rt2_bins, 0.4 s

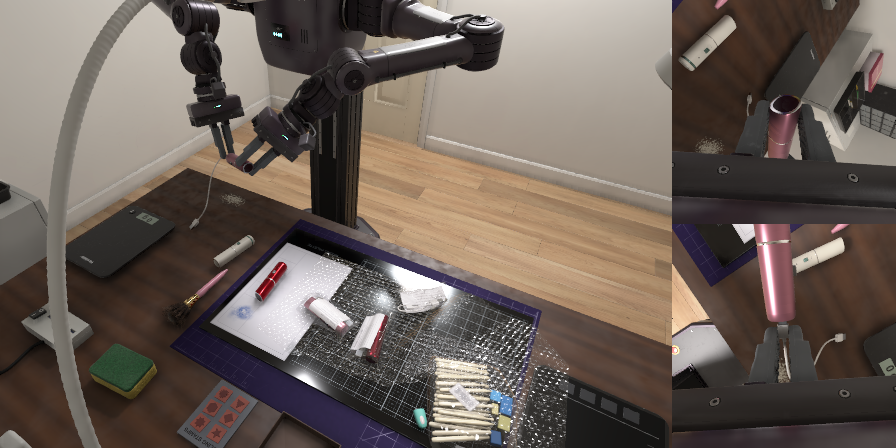R 503 61 209, 14 27 -95, 89 -45 0, 9. L 546 159 230, 52 -55 -65, 47 -45 76, 26. Camera 1142 709 716, -68 -38 -63, -50 87 1

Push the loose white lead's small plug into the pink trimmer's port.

0 131 132 129 128 128 128 255 128 128 128 128 128 128 255
